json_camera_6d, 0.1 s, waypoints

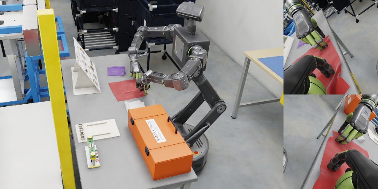R -36 -117 2425, -3 83 55, 19 55 -82, 53, tips 16 12 124, 23 79 125, 6 80 125, -10 40 66, -21 39 59. L 14 -20 2278, -3 83 56, 39 53 -76, 46, tips 14 -16 124, 24 -78 125, 6 -78 125, -10 -40 66, -22 -39 59. Base. Camera 1257, 3 -83 -55
{"right": {"position": [-0.036, -0.117, 2.425], "rotation": [0.981, -0.079, 0.176, 0.190, 0.547, -0.815], "gripper": 0.053, "thumb": [0.016, 0.012, 0.124], "index": [0.023, 0.079, 0.125], "middle": [0.006, 0.080, 0.125], "ring": [-0.010, 0.040, 0.066], "little": [-0.021, 0.039, 0.059]}, "left": {"position": [0.014, -0.020, 2.278], "rotation": [0.921, -0.193, 0.338, 0.388, 0.525, -0.757], "gripper": 0.046, "thumb": [0.014, -0.016, 0.124], "index": [0.024, -0.078, 0.125], "middle": [0.006, -0.078, 0.125], "ring": [-0.010, -0.040, 0.066], "little": [-0.022, -0.039, 0.059]}, "base": [0.000, 0.000, 0.000]}

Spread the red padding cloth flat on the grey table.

{"right": {"position": [-0.036, -0.120, 2.423], "rotation": [0.979, -0.076, 0.189, 0.199, 0.552, -0.810], "gripper": 0.050, "thumb": [0.015, 0.015, 0.124], "index": [0.024, 0.079, 0.125], "middle": [0.007, 0.080, 0.125], "ring": [-0.010, 0.041, 0.066], "little": [-0.021, 0.039, 0.059]}, "left": {"position": [0.014, -0.023, 2.276], "rotation": [0.921, -0.192, 0.339, 0.388, 0.523, -0.759], "gripper": 0.047, "thumb": [0.015, -0.016, 0.124], "index": [0.024, -0.078, 0.125], "middle": [0.006, -0.078, 0.125], "ring": [-0.010, -0.041, 0.066], "little": [-0.022, -0.039, 0.059]}, "base": [0.000, 0.000, 0.000]}
